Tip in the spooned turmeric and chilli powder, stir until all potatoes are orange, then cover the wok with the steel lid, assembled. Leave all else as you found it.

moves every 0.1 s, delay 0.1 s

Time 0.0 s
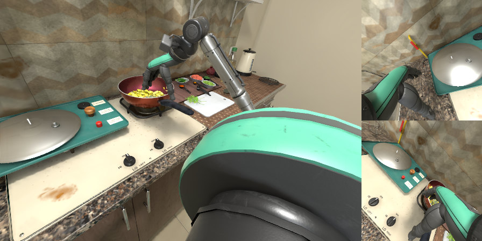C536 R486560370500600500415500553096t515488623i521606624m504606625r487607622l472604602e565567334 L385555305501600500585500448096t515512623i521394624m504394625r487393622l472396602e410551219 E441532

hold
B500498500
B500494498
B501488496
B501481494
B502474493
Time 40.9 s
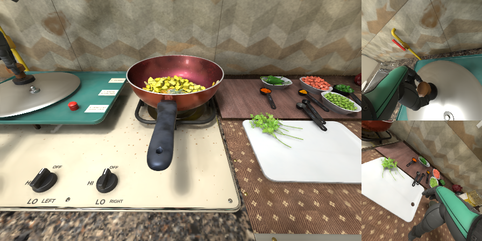C540 R613550291500600500501500600096t515488623i521606624m504606625r487607622l472604602e619570219 L377542359500600500563500423021t517478624i514427625m507456572r490459564l478460558e395543271 E500524

Lt495491498i505510498
Lt493490498i506510498
Lt493489499i507511498
Lt493487499i507512498
Lt494487499i505513498
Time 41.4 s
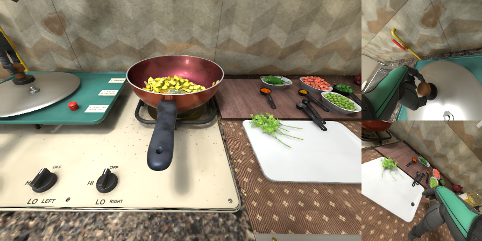C540 R613550291500600500501500600096t515488623i521606624m504606625r487607622l472604602e619570219 L377542359500600500564500423019t507476624i524429625m507456572r490459564l478460558e395543271 E500524

Lt496487499i503513498
Lt499488499i500512498
Lt496500500i504501500
Lt495503500i504498500
Lt498505500i502496500
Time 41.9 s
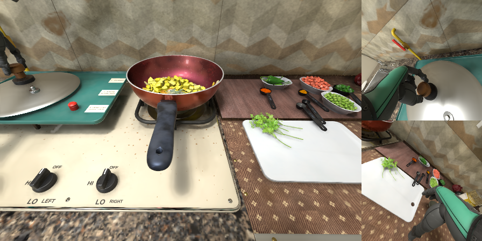C540 R613550291500600500501500600096t515488623i521606624m504606625r487607622l472604602e619570219 L377542359500600500564500423011t496471624i534434625m507456572r490459564l478460558e395543271 E500524

Lt505507500i494493500
Lt515509500i486491500
Lt519508500i481493500
Lt516503500i486498500
Lt508497499i493504499
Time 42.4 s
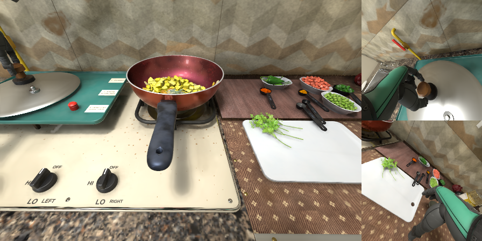C540 R613550291500600500501500600096t515488623i521606624m504606625r487607622l472604602e619570219 L377542359500600500563500423027t512482625i518423626m507456572r490459564l478460558e395543271 E500524

Lt503491499i499509499
Lt501489499i501511499
Lt498491499
Lt497491498i502509498
Lt496491498i504509498
Lt494490498i506510498
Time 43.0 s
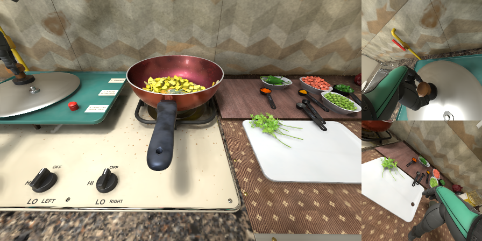C540 R613550291500600500501500600096t515488623i521606624m504606625r487607622l472604602e619570219 L377542359500600500563500423021t515478624i515428625m507456572r490459564l478460558e395543271 E500524

Lt492489498i507511498
Lt492488499i507512498
Lt494487499i506513498
Lt496486499i504513498
Lt498487499i501512498
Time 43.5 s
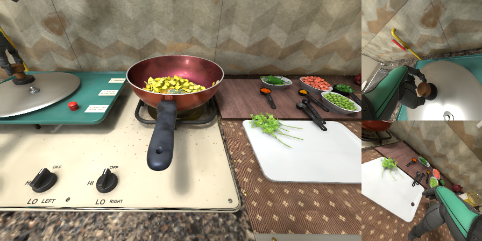C540 R613550291500600500501500600096t515488623i521606624m504606625r487607622l472604602e619570219 L377542359500600500564500423015t501474624i529432625m507456572r490459564l478460558e395543271 E500524

Lt496498500i503502500
Lt496502500i504499500
Lt496503500i503497500
Lt502506500i498494500
Lt511508500i489492500
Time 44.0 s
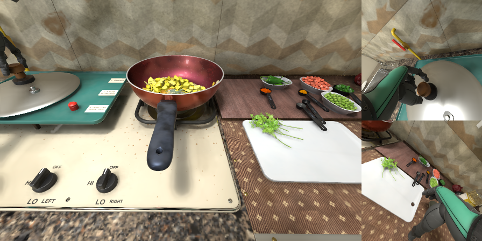C540 R613550291500600500501500600096t515488623i521606624m504606625r487607622l472604602e619570219 L377542359500600500563500423015t494474624i535432625m507456572r490459564l478460558e395543271 E500524

Lt518508500i482492500
Lt518506500i483495500
Lt512500500i490501500
Lt505494499i497507499
Lt501489499i500511499
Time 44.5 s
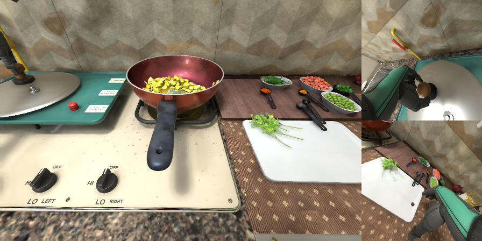C540 R613550291500600500501500600096t515488623i521606624m504606625r487607622l472604602e619570219 L377542359500600500563500423026t517481624i514424625m507456572r490459564l478460558e395543271 E500524

Lt498490498i501510498
Li502509499
Lt496491498i503509498
Lt494491498i505510498
Lt493490499i507510498
Lt492488499i507511498
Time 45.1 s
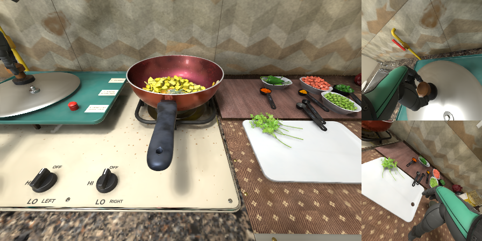C540 R613550291500600500501500600096t515488623i521606624m504606625r487607622l472604602e619570219 L377542359500600500564500423021t513478624i517428625m507456572r490459564l478460558e395543271 E500524

Lt493487499i506512498
Lt495486499i505513498
Lt497487499i503513498
Lt495497500i504504500
Lt496500500i504500500
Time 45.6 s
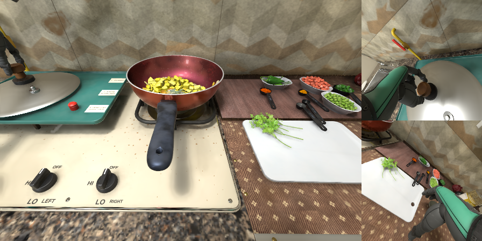C540 R613550291500600500501500600096t515488623i521606624m504606625r487607622l472604602e619570219 L377542359500600500564500423012t499472624i531433625m507456572r490459564l478460558e395543271 E500524

Lt496502500i504498500
Lt499504500i500496500
Lt507508500i492492500
Lt516509500i484491500
Lt520507500i482494500
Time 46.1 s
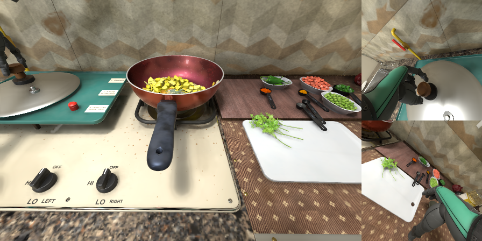C540 R613550291500600500501500600096t515488623i521606624m504606625r487607622l472604602e619570219 L377542359500600500563500423021t499477625i530427625m507456572r490459564l478460558e395543271 E500524

Lt514502499i487499499
Lt507496499i494505499
Lt502491498i499510499
Lt501489498i501511499
Lt498491499
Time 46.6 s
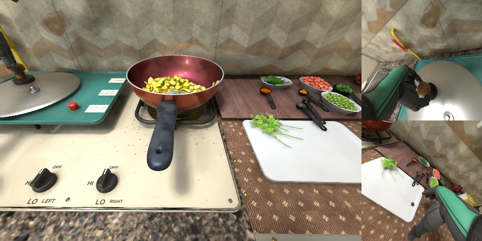C540 R613550291500600500501500600096t515488623i521606624m504606625r487607622l472604602e619570219 L377542359500600500563500423022t516478624i514427625m507456571r490459564l478460558e395543271 E500524

Lt497491499i503509499
Lt495491499i504509499
Lt493490498i506510498
Lt492489499i507511498
Lt493488499i508512498
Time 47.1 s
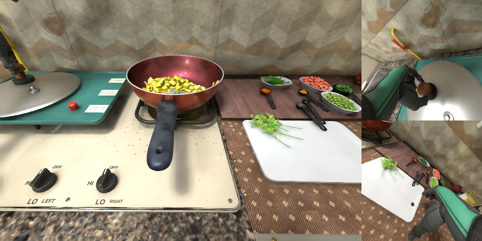C540 R613550291500600500501500600096t515488623i521606624m504606625r487607622l472604602e619570219 L377542359500600500564500423020t510477624i520428625m507456572r490459564l478460558e395543271 E500524

Lt494487499i506513498
Lt496486499i503513498
Li501512498
Lt496499500i503502500
Lt495502500i504498500
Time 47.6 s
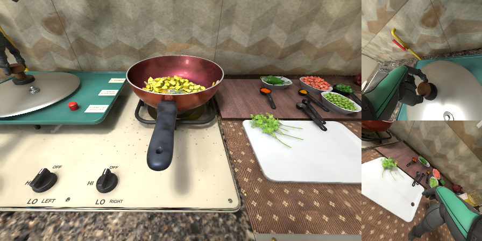C540 R613550291500600500501500600096t515488623i521606624m504606625r487607622l472604602e619570219 L377542359500600500564500423011t497470624i533434625m507456572r490459564l478460558e395543271 E500524

Lt497504500i502497500
Lt504506500i496494500
Lt514509500i488491500
Lt519509500i482492500
Lt517504500i485497500
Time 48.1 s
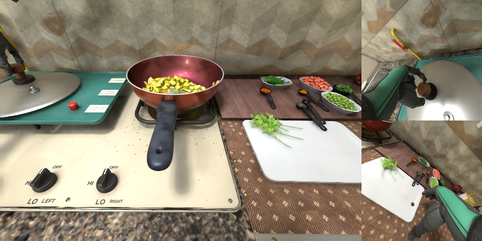C540 R613550291500600500501500600096t515488623i521606624m504606625r487607622l472604602e619570219 L377542359500600500563500423023t504479625i526425626m507456572r490459564l478460558e395543271 E500524

Lt510499499i492503499
Lt504492499i498508499
Lt501489499i500511499
L500500500t498491499i501510499
Lt497491498
Lt496491498i504509498
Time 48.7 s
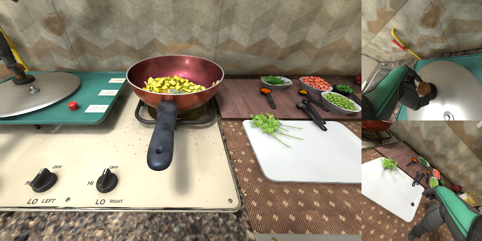C540 R613550291500600500501500600096t515488623i521606624m504606625r487607622l472604602e619570219 L377542359500600500563500423021t516478624i514427625m507456572r490459564l478460558e395543271 E500524

Lt494490498i505510498
Lt493489498i507510498
Lt492488499i507511498
Lt493487499i506512498
Lt495486499i504513498
